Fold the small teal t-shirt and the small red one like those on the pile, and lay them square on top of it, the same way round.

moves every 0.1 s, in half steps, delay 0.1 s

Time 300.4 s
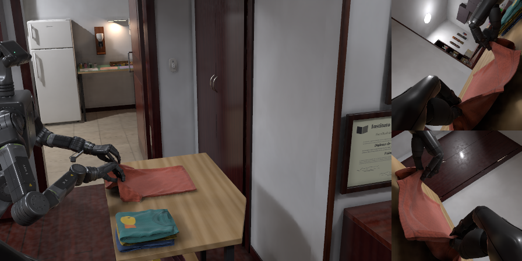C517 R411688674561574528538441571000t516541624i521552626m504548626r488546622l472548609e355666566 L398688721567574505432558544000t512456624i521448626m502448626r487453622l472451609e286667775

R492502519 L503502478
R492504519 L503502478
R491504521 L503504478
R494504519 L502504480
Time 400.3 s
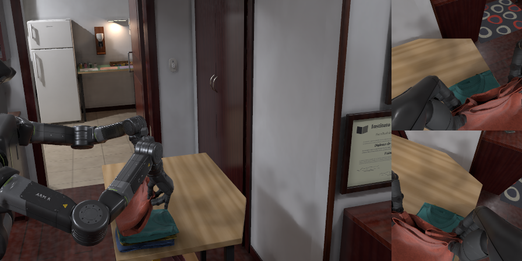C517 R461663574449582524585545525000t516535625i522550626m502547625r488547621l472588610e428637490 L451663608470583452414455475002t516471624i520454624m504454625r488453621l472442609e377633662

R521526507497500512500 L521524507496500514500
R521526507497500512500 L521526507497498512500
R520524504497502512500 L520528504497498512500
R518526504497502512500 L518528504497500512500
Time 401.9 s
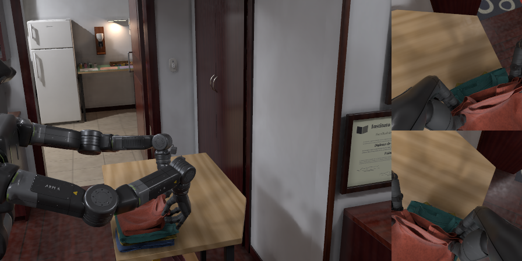C517 R471681577430569518572567521000t515535625i522550626m502547625r488547621l472588610e429635510 L461681611451569447428433479002t515471624i518453624m504454625r488453621l472442609e389633646

hold
L498498498
R496500500500500504500 L498500498498500504500
R494504497499502506500 L496504498497500506500
R494506497499502506500 L496506498497502506500
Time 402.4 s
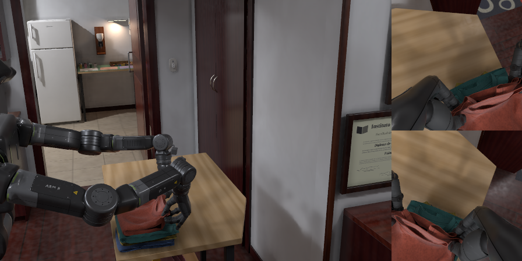C517 R471682577429568519570568520000t515535625i522550626m502547625r488547621l472588610e429635511 L461682611449568446430432480002t515471624i518453624m504454625r488453621l472442609e390633644

R494506497497502506500 L496506500499502506500
R494504499497502508500 L496506500499502508500
R496506498497502508500 L496506500499502508500
R496506498499500506500 L496506500499500506500
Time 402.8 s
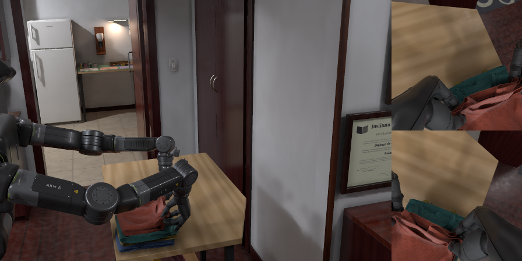C517 R470683577425564519567572518000t515535625i522550626m502547625r488547621l472588610e429634513 L461683611445564446433428482002t515471624i518453624m504454625r488453621l472442609e392632641

R494506497499500506500 L496506498499500506500
hold
hold
hold
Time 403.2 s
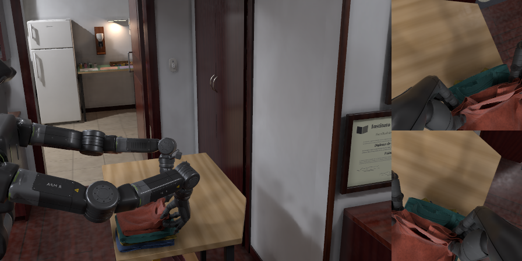C517 R470684577424562518565574518000t515535625i522550626m502546625r488547621l472588610e428634514 L461684611443562446435426482002t515471624i518453624m504454625r488453621l472442609e393632639

hold
R502496500500500498500 L500496500500500498500t502482495i502510496m500504498l500499500
R506496503500498496500t503529487i498487494m502497497r500505501l500499500 L502496500500498496500t501489497i502504499m500496500r499493502l500495501
R506496503t501504497i499508500m501514500r498520502l501491501 L504494502t500501499i502486502m500486501r499485501l500488501
R504494502t500486500i500521501m500526502r499527501l501490500 L504496502t500510500i502474501m500476501r500476502l500487501
Rt499481500i499521499m501521500r498524501l501495499 L502494500t499513501i501476501m500475500r500483500l500487500
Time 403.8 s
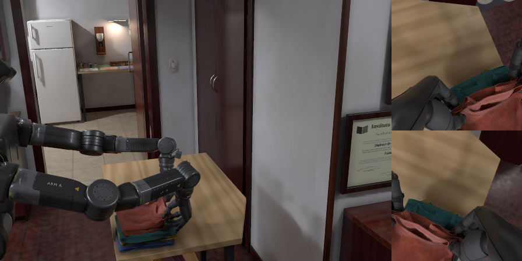C517 R471684577425563518566573518003t515537623i523556626m503555625r487559623l472580612e429633516 L462684611445563446434427481010t515470623i520446626m504445626r487443622l472433610e393631639

Rt499480501i498519498m501516499r500511499l500500498 L500496498i501483499m500484499r501491499l501491499
R498498498t500492500i499508499m501507499r501504499l499503499 L498496500t500504500r500493498
Ri499502500l500500499 Li500498499
R498496498t500501500 Lr500496500
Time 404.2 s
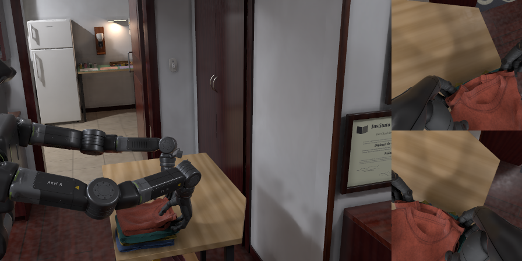C517 R472684577425563518566573518043t515517624i521576625m504575625r487575622l472579610e429633516 L462684611445563446434427481042t515482624i521425625m504425625r487427621l473422609e394631638

L498498502
hold
R498498496 L496498502
R499498494 L496498503
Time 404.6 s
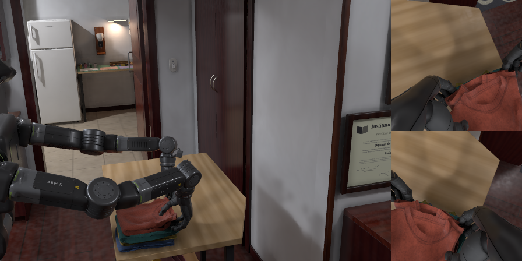C517 R472684577425563518566573518042t515518624i521575625m504576625r487576622l473577609e429632516 L463684611445563446434427481042t515482624i521425625m504425625r487424622l473422609e394630638

R501498492 L495498507
R501498490 L497496510
R503496488 L496496514
R504496482 L496496518
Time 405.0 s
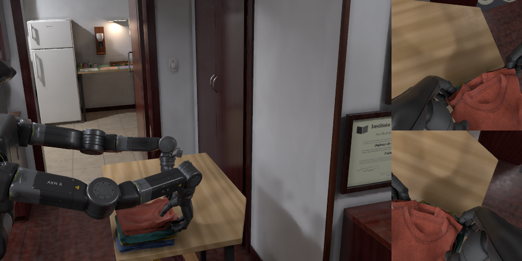C517 R473684575425563518566573518042t515518624i521575625m504576625r487576622l473577609e429632515 L462684613445563446434427481042t515482624i521425625m504425625r487424622l473422609e394630639

R507496479 L495498522
R507498475 L495496524
R509496475 L495496528
R509494473 L495494528
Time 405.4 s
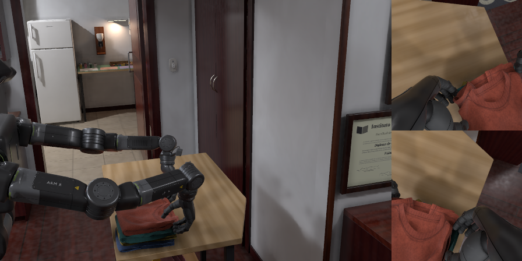C517 R475684571425563518566573518042t515518624i521575625m504576625r487576622l473577609e429632513 L462684618445563446434427481042t515482624i521425625m504425625r487424622l473422609e393629640

R509492473 L493492527
R507490475 L493488525
R505486478 L493488523
R502488486 L494490513
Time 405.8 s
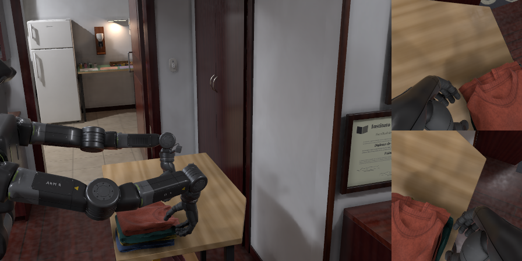C517 R477682566425563518566573518042t515518624i521575625m504576625r487576622l473577609e430631511 L461682624445563446434427481042t515482624i521425625m504425625r487424622l473422609e393628643

R499494494
hold
hold
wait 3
R496498500
